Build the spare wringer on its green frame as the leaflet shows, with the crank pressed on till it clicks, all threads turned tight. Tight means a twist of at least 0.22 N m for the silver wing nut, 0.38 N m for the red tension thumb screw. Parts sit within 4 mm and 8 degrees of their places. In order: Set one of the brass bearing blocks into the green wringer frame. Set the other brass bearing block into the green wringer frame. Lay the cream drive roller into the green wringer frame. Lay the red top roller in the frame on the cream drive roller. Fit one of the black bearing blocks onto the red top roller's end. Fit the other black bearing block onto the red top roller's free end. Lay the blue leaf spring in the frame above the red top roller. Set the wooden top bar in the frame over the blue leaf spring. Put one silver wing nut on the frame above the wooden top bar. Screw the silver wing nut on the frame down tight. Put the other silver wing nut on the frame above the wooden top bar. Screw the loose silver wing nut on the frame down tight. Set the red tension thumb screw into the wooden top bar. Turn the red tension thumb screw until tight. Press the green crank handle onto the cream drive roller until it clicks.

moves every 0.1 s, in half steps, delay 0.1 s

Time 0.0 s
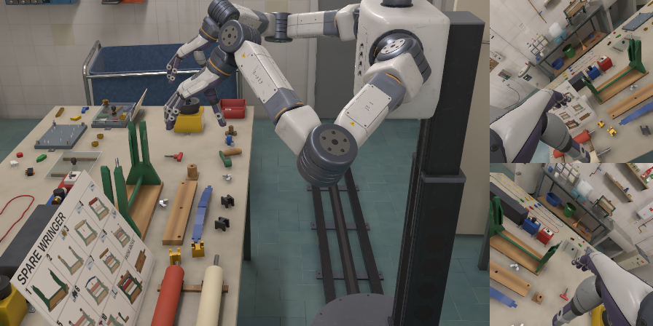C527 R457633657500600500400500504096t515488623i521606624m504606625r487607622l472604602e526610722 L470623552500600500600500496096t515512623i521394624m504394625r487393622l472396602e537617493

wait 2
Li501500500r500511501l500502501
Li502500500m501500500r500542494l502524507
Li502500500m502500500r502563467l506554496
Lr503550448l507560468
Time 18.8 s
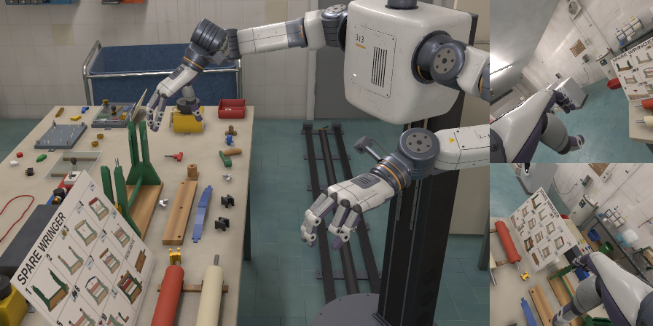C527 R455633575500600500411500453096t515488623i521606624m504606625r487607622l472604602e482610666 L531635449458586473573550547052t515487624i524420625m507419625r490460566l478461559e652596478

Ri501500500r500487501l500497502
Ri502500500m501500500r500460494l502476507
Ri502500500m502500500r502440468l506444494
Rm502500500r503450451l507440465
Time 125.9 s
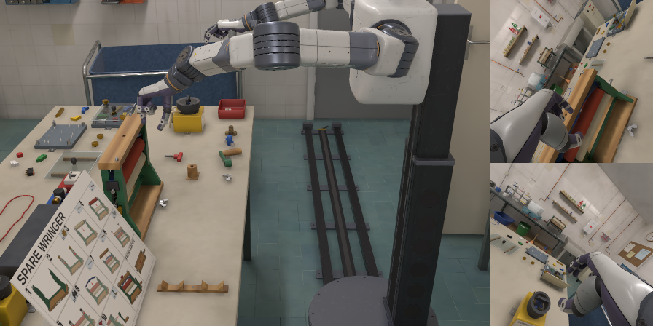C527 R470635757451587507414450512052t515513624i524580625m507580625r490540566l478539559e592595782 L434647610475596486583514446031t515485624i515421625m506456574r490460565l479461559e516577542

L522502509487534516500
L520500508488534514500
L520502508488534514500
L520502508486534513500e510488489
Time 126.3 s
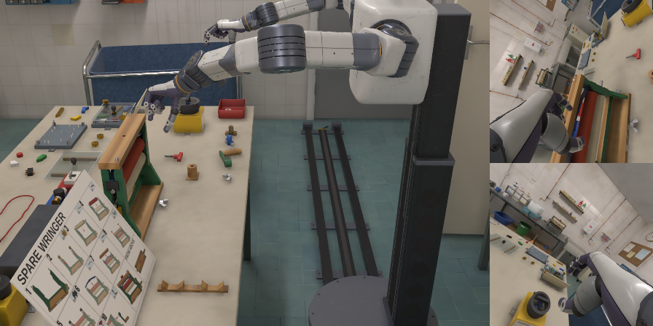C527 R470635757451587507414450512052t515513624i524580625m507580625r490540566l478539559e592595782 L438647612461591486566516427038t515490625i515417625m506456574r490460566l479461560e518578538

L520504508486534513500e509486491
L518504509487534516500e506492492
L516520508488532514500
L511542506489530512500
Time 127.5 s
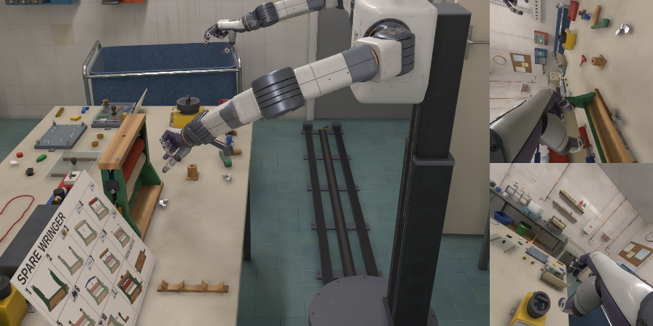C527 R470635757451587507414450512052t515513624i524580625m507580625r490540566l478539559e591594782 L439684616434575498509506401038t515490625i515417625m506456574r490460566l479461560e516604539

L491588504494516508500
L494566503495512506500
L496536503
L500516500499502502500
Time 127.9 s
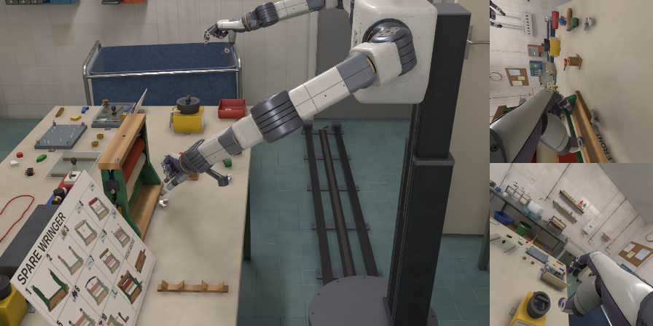C527 R470636757451587507414450512052t515513624i524580625m507580625r490540566l478539559e591594782 L437702618430571503497501400038t515490625i515417625m506456574r490460566l479461560e516619546

hold
hold
hold
hold
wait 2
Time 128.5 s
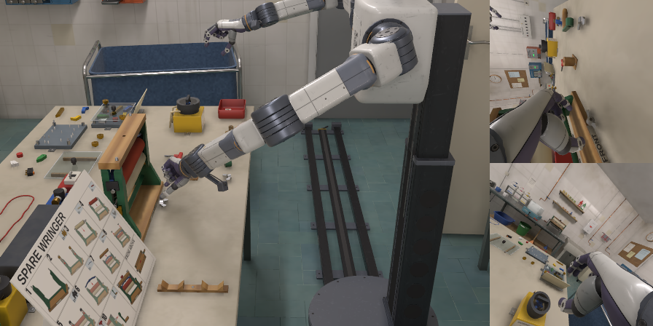C527 R470635757451587507414450512052t515513624i524580625m507580625r490540566l478539559e591594782 L437704618429571503496501400038t515490625i515417625m506456574r490460566l479461560e516621546

L498516499
L498534499499498502500
L500544500
L498540499499498502500
L497532501
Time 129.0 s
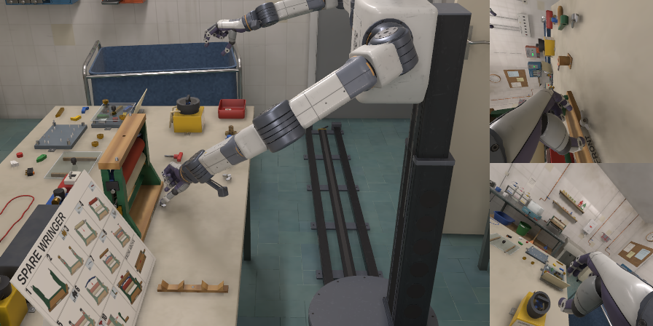C527 R470635757451587507414450512052t515513624i524580625m507580625r490540566l478539559e592594782 L437710617429570502497500400038t515490625i515417625m506456574r490460566l479461560e518626548

L499528502
L500518500
hold
hold
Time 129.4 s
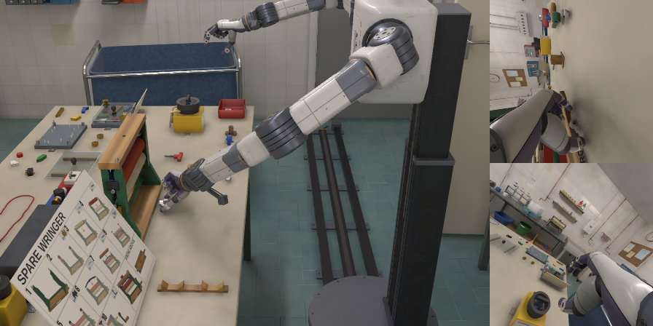C527 R470635757451587507414450512052t515513624i524580625m507580625r490540566l478539559e592594782 L437716618429570502497500400038t515490625i515417625m506456574r490460566l479461560e519631551

hold
Lt500487500i500512500
hold
Lt500488500i500511500
Lt501495499i501505499m500500499r500500499l500500499
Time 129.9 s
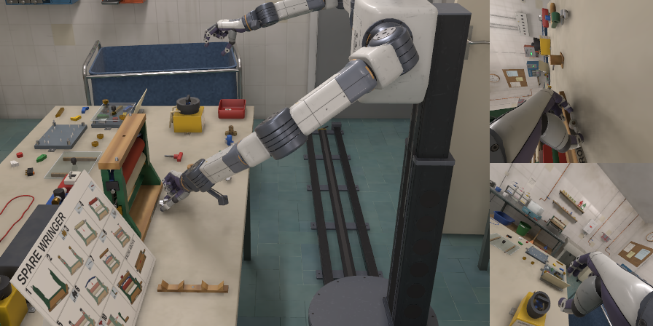C527 R470635757451587507414450512052t515513624i524580625m507580625r490540566l478539559e592594782 L437716618429570502497500400029t515484625i515423626m506456574r490460566l479461560e519631551

Lt501489497i501512497m500500497r500500497l500500497
Lt502484496i502517496l501500497
Lm500500497r500500497
Lt502482496i502517496m500500497r500500497l501499498
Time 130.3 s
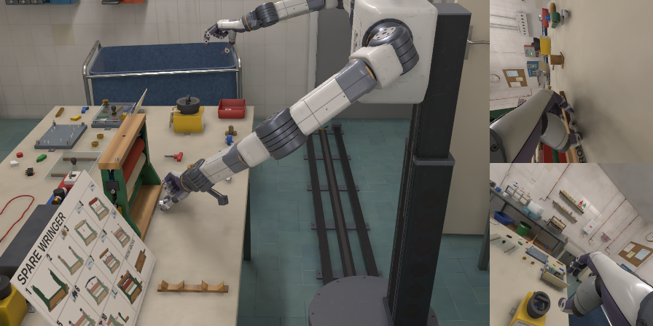C527 R470635757451587507414450512052t515513624i524580625m507580625r490540566l478539559e592594782 L437716617429570502497500400024t515481624i515427625m506456572r490460564l478461558e519631551

Lm500500497l500500498
Lm500500497r500500497l500500498
Lt501483497m500500497l500500498
L500496500m500500497r500499497l500499498
L500476500
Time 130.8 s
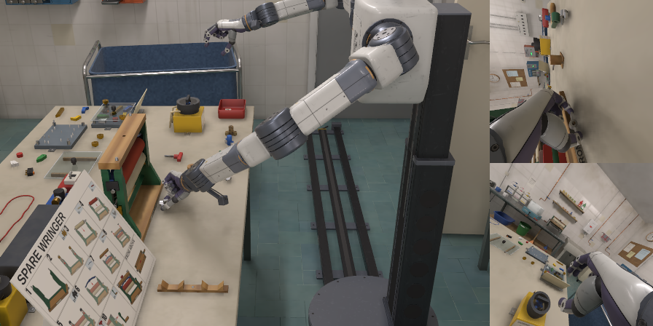C527 R470635757451587507414450512052t515513624i524580625m507580625r490540566l478539559e592594782 L437716618429570502497500400023t515480624i515427625m506456567r490460559l479460554e519631551

L501450498500498500500m500500497r500499498l500499498
L498426495505494498500
L496410487513488496500
L493398478519480494500m500499499r499499499l500499499
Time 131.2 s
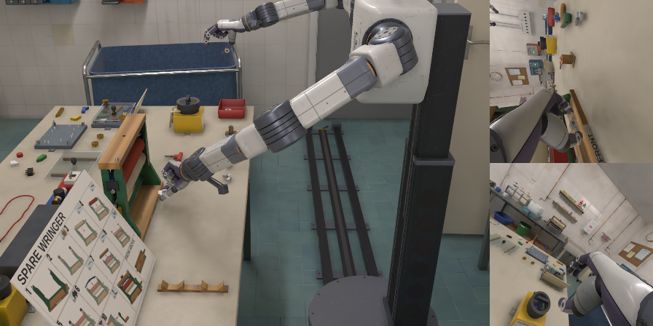C527 R470636757451587507414450512052t515513624i524580625m507580625r490540566l478539559e592594782 L437704617429570502500502400023t515480624i515427625m506456563r490459557l478459552e518625547

L491388475524476492500
L491384473527474491500
L491386473527472491500r500499499
L491384473527472491500
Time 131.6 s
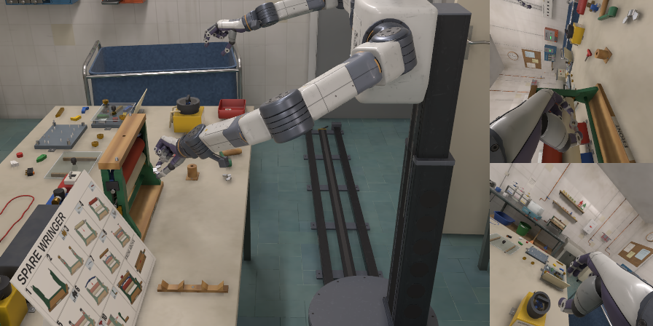C527 R470635757451587507414450512052t515513624i524580625m507580625r490540566l478539559e592594782 L435682612433574502518519403023t515480624i515427625m506455563r490458556l478458551e521614536

L491386473527474491500
L491390473527474491500
L491402473527474491500
L491428473527472491500
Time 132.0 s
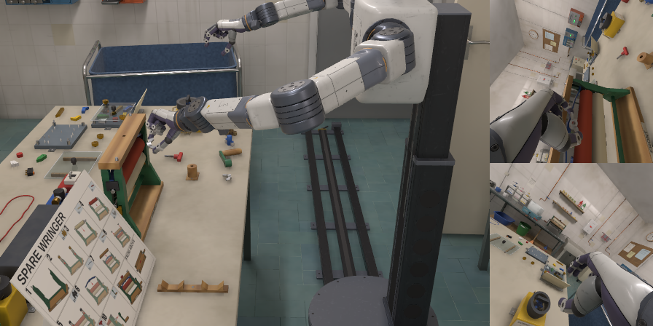C527 R470635757451587507414450512052t515513624i524580625m507580625r490540566l478539559e592594782 L434659606437577504537535414023t515480624i515427625m506455563r490457556l478458551e526605527

L490452472527472491500
L491476473527472491500
L491484470527472491500
L492492471527472491500
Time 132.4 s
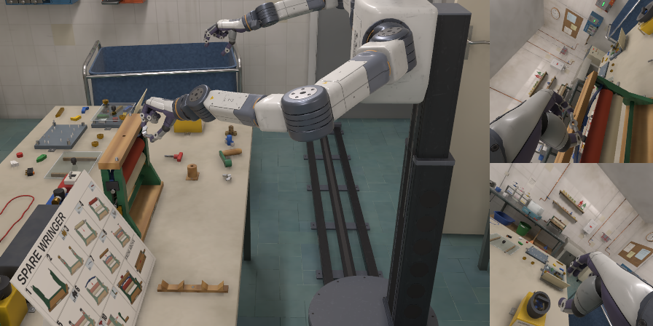C527 R470635757451587507414450512052t515513624i524580625m507580625r490540566l478539559e592594782 L432649601440580507556548432023t515480624i515427625m506455563r490457556l478458551e531607523

L491496470529472492500e517532493
L491500470529472492500
L492500471526472493500
L492500471527472491500
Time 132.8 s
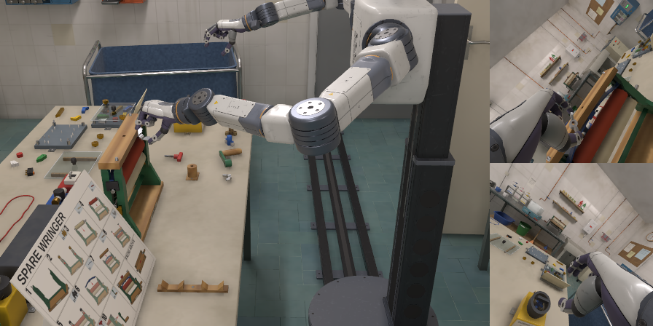C527 R470635757451587507414450512052t515513624i524580625m507580625r490540566l478539559e592595782 L431649595443581512570556455023t515480624i515427625m506455563r490457556l478458551e534614521

L491500473527472491500
L491500473527472491500
L491500473527472491500
L492500471527472491500
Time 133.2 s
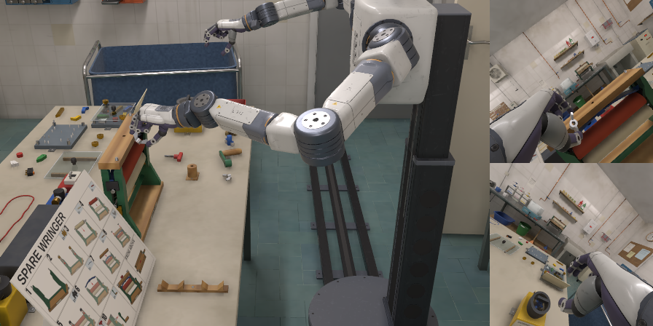C527 R470635757451587507414450512052t515513624i524580625m507580625r490540566l478539559e592595782 L429649589445582517580557482023t515480624i515427625m506455563r490457556l478458551e537620521

L492500471527472491500
L492500471527472491500
L492500471527472491500
L492500471529472492500
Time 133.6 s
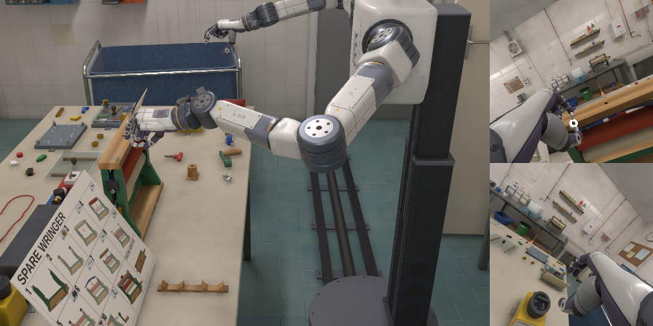C527 R470635757451587507414450512052t515513624i524580625m507580625r490540566l478539559e592595782 L427649583446581523584553510023t515480624i515427625m506455563r490457556l478458551e539624522

L492502471527472491500
L492500471527472491500
L494500472527472491500e500506504
L492500471527472491500e498504504
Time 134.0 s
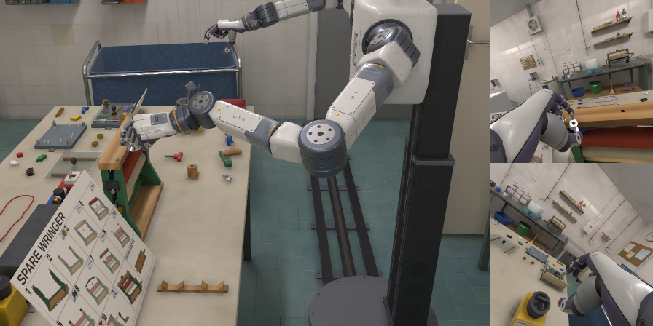C527 R470635757451587507414450512052t515513624i524580625m507580625r490540566l478539559e592595782 L426649577446579528582543537023t515480624i515427625m506455563r490457556l478458551e539628523

L492500471527472491500
L492500471527472491500
L493502474527472491500
L494502472528472490500
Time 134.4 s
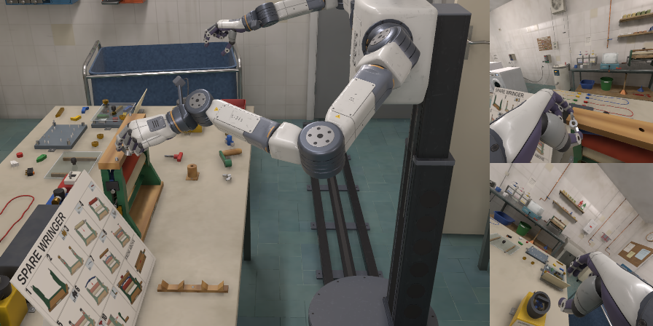C527 R470635757451587507414450512052t515513624i524580625m507580625r490540566l478539559e592595782 L424649571444576533575529560023t515480624i515427625m506455563r490457556l478458551e539629524

L492500471527472491500
L492500471527472491500
L493500474527474491500
L496500478523478494500
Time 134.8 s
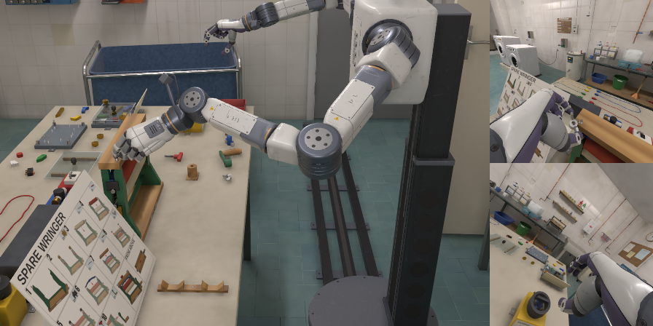C527 R470635757451587507414450512052t515513624i524580625m507580625r490540566l478539559e592595782 L423649566443574536564513576023t515480624i515427625m506455563r490457556l478458551e538631526

L496500482516482495500
L498500490509490496500
hold
L500500500
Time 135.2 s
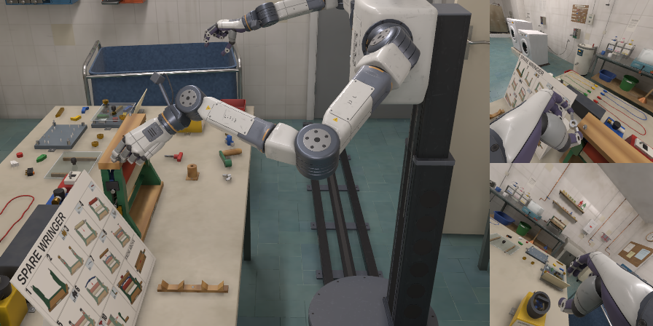C527 R470635757451587507414450512052t515513624i524580625m507580625r490540566l478539559e592595782 L422649563441571538554500584023t515480624i515427625m506455563r490457556l478458551e537632527

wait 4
L491494509e490494506
L485488517e482492513
L479488523500498500500
L479496523
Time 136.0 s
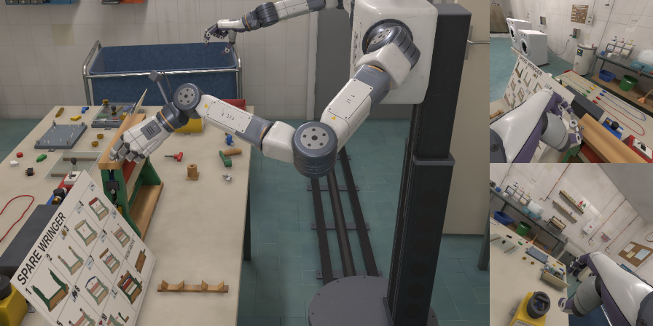C527 R470635757451587507414450512052t515513624i524580625m507580625r490540566l478539559e592594782 L421647564441571538554500584023t515480624i515427625m506455563r490457556l478458551e535631529

L483502520
L490506511
L495504504499500502500
hold
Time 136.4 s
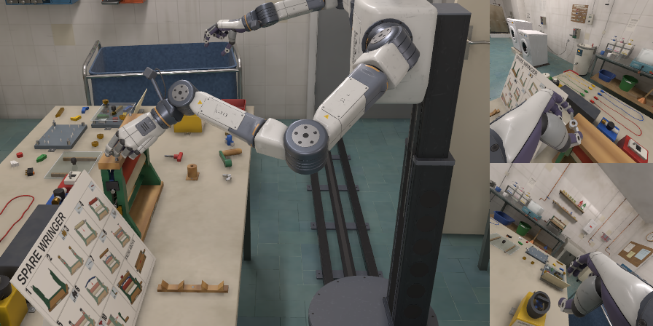C527 R470636757451587507414450512052t515513624i524580625m507580625r490540566l478539559e592594782 L417648568441571538553500585023t515480624i515427625m506455563r490457556l478458551e531631533

hold
hold
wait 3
L500502500
L502504501
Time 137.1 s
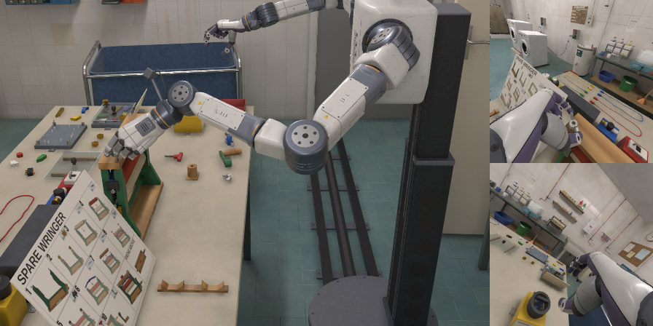C527 R470635757451587507414450512052t515513624i524580625m507580625r490540566l478539559e592594782 L417648568440571537553501585023t515480624i515427625m506455563r490457556l478458551e531632533

L502506501
L500508500
L500510500
L500510500
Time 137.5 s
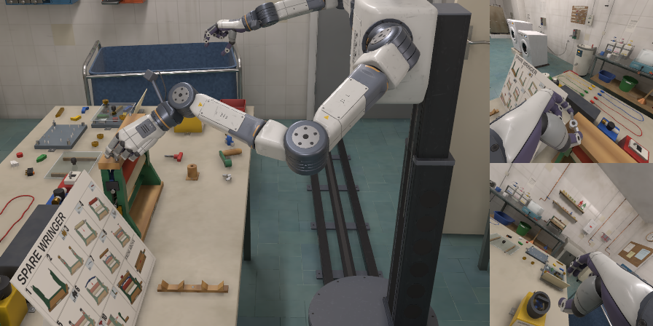C527 R470635757451587507414450512052t515513624i524580625m507580625r490540566l478539559e592594782 L417649568440571537553501585023t515480624i515427625m506455563r490457556l478458551e532632533

hold
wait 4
L500502500
L500502500501502498500
L498502499499514497500
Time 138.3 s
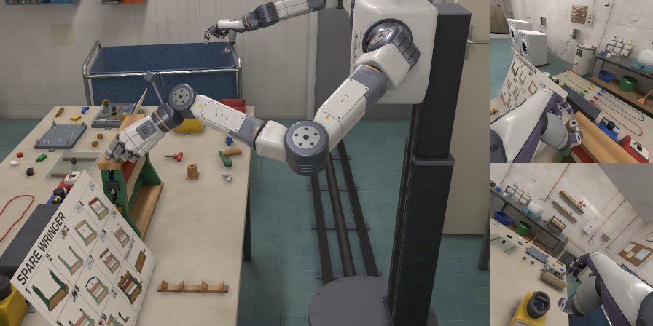C527 R470635757451587507414450512052t515513624i524580625m507580625r490540566l478539559e592594782 L417650568440571537553501585023t515480624i515427625m506455563r490457556l478458551e532632533

L497502496498530499500
L497502496500538500500
L496502495500540500500
L495502497500540500500t499483496
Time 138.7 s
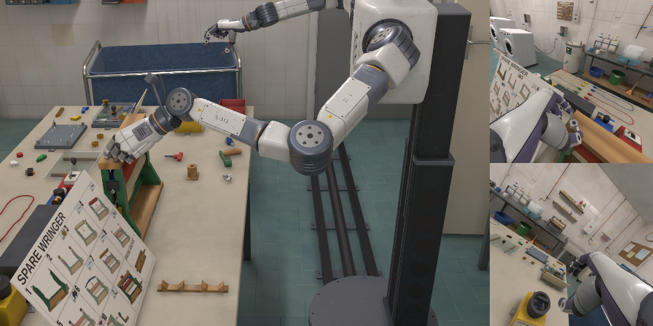C527 R470635757451587507414450512052t515513624i524580625m507580625r490540566l478539559e592594782 L417650568446572545564501576023t516480624i515427625m506455563r490457556l478458551e534630530

L495502497500540500500e503474481
L495502497500538500500
L495500497500536500500
L496496498502522501500
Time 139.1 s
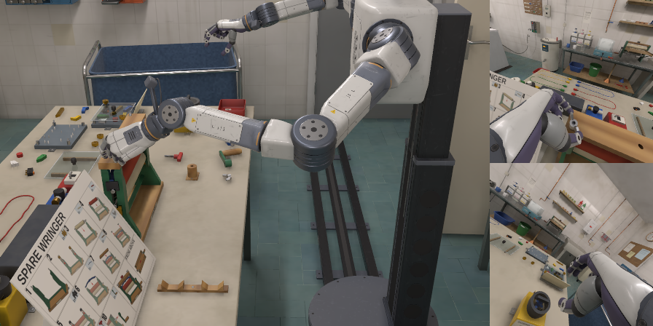C527 R470635757451587507414450512052t515513624i524580625m507580625r490540566l478539559e592594782 L417650568461571558583500556023t515480624i515427625m506455563r490457556l478458551e534626526

L498494499
L498494499500502500500
L500494500
hold
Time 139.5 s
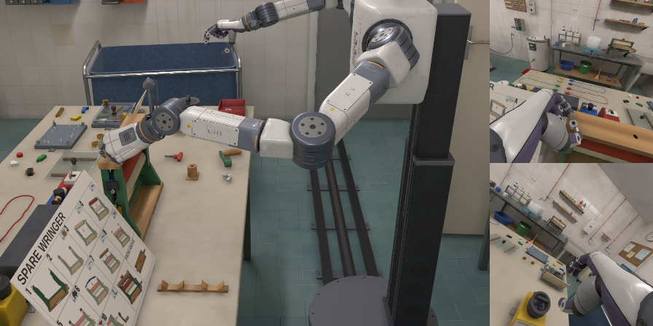C527 R470636757451587507414450512052t515513624i524580625m507580625r490540566l478539559e592594782 L417649568469571563590500544023t514480624i515427625m506455563r490457556l478458551e534624526

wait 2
Lt501487498i502513498
Lt500496499i500504499
Lt500501500i500499500
Lt500503500i500497500
Lt500504500i500495500
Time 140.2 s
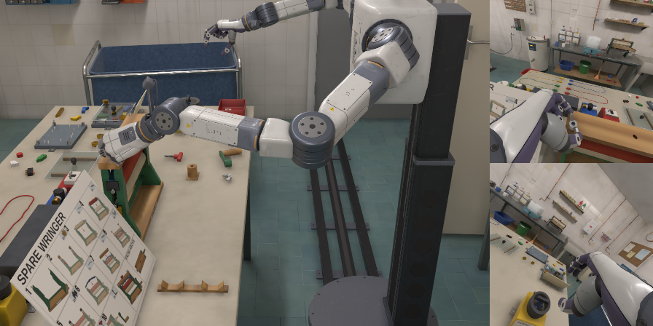C527 R470635757451587507414450512052t515513624i524580625m507580625r490540566l478539559e592594782 L417649568469571563590500544025t513482624i515426625m506455563r490457556l478458551e534624526

Lt501507500i500493500m500501505r500500503l500502503
Lt501505500i500495500m500501506r500501504l500501503
Lm500500506r500502507l501502506
Lt501500500m500500506r500501504l501501504
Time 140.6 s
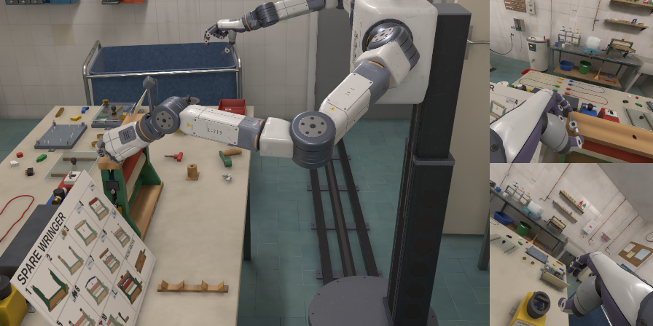C527 R470635757451587507414450512052t515513624i524580625m507580625r490540566l478539559e592594782 L417648568469571563590500544033t514487624i515420625m506456565r490458557l478459552e534624526

Lm500500505r500500504l500500503
L500500500m500500504r500500502l500500502
Lr500500502
L500500500498500499500r500500502
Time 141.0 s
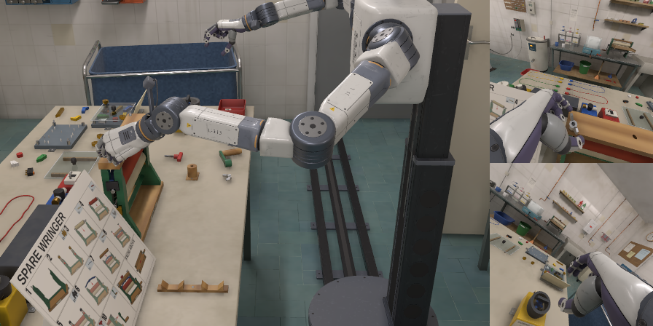C527 R470635757451587507414450512052t515513624i524580625m507580625r490540566l478539559e592594782 L417649568469571563590500544035t515488624i515419625m506456574r490459564l478460558e534624526

L499498502491500495500l501500501
L498498504481500493500r500501501
L497498505474500489500
L497496505472500485500l500501501
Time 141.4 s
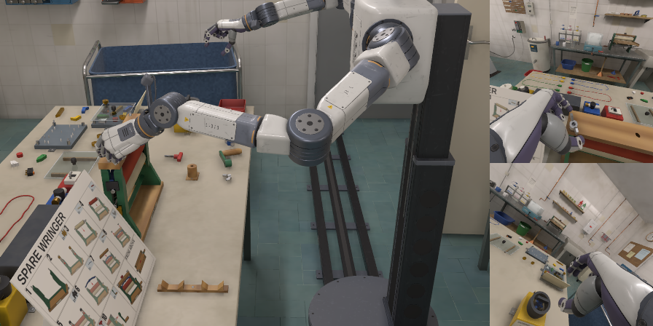C527 R470635757451587507414450512052t515513624i524580625m507580625r490540566l478539559e592594782 L417649568472578557590500544035t515488624i515419625m506456574r490459566l479460559e532623527

L497496505470500484500
L497496505467500485500
L499498506467500485500
L499498506468500483500
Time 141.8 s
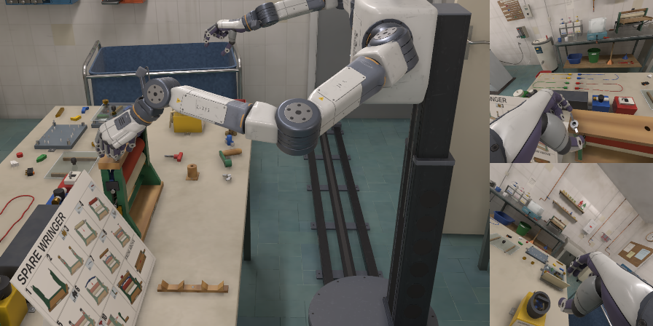C527 R470635757451587507414450512052t515513624i524580625m507580625r490540566l478539559e592594782 L416649568481590538590500544035t515488624i515419625m506456574r490460566l478461560e526618531

L497498505468500483500
L497498505467500485500e467470533
L496498507467500485500
L497498505471500487500
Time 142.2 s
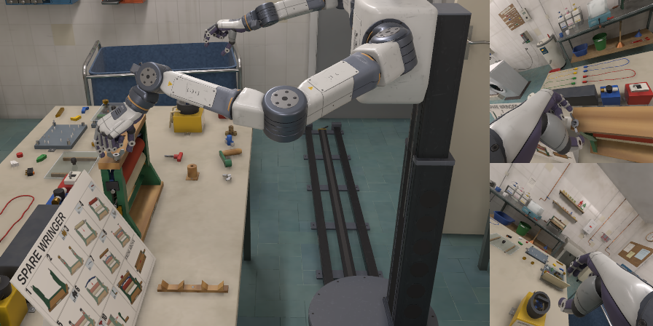C527 R470635757451587507414450512052t515513624i524580625m507580625r490540566l478539559e592594782 L416648569492598516590500544035t515488624i515419625m506456574r490460566l478461560e519613537

L499500506477500488500
L498500504480500490500
L499500502
hold
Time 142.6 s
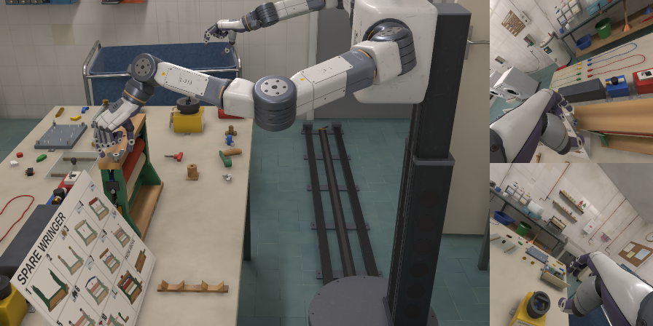C527 R470636757451587507414450512052t515513624i524580625m507580625r490540566l478539559e591594782 L416648569500600502590500544035t515488624i515419625m506456574r490460566l478461560e514610544

hold
hold
hold
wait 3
L513504489
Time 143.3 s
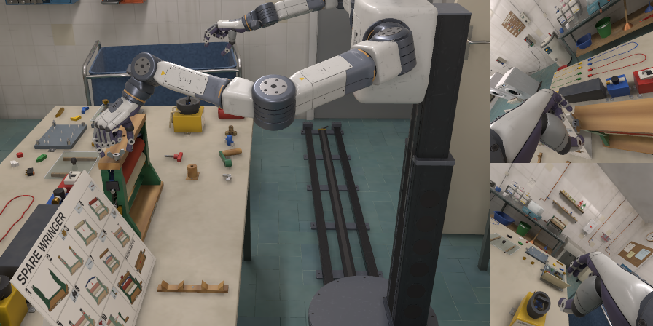C527 R470636757451587507414450512052t515513624i524580625m507580625r490540566l478539559e592594782 L416648569500600500590500544035t515488624i515419625m506456574r490460566l478461560e514609544

L527506478500498500500
L538504484
L531500501500496500500
L504502518500486500500
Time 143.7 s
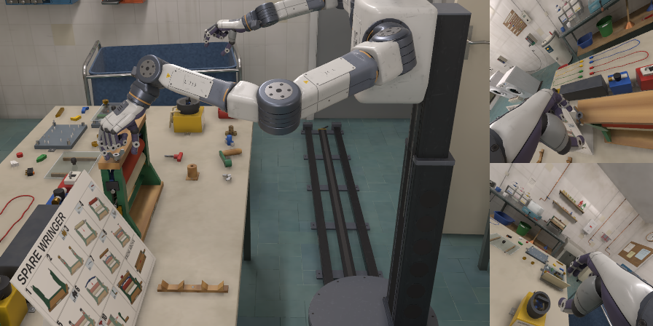C527 R470636757451587507414450512052t515513624i524580625m507580625r490540566l478539559e592594782 L420649566500600500590500545035t515488624i515419625m506456574r490460566l478461560e517611539

L475502530500472500500
L464500542498466499500
L475500548498464499500
L492500550500464500500
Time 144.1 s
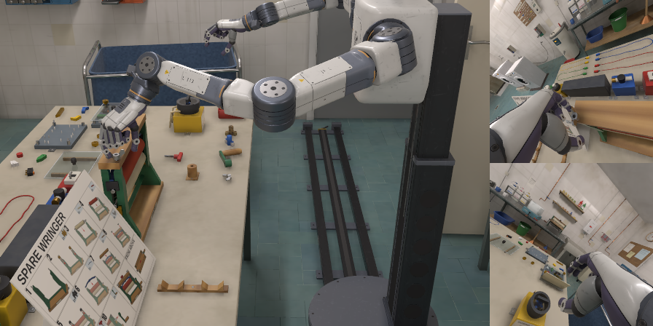C527 R470635757451587507414450512052t515513624i524580625m507580625r490540566l478539559e591594782 L420649570500600500583500556035t515488624i515419625m506456574r490460566l478461560e513610547

L507500547500464500500
L519500537500464500500
L529500526500466500500e491496522
L535500507500476500500i501504500
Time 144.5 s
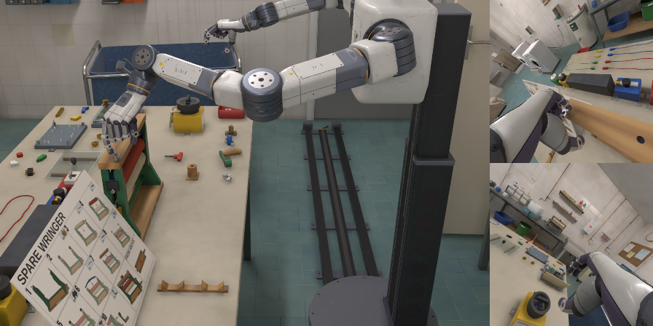C527 R470635757451587507414450512052t515513624i524580625m507580625r490540566l478539559e591594782 L419649579500600500566500575036t515488624i514416625m506456574r490460566l478461560e508610559

L536500487498488499500i501505500
L527500469
L517500459i499503500
L500500457
